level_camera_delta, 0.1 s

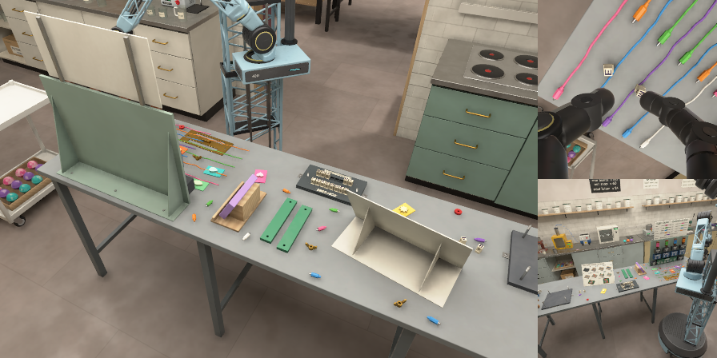R -678 999 1800, 2 100 -9, 17 -9 -98, 26, tips 0 -26 176, 30 124 157, 0 24 178, -30 125 157. Base. Camera 1192, -1 66 75, 100 1 0

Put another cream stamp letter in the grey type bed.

R476552514500499501499t500500500i500499501m500500500r500500500 B500500500
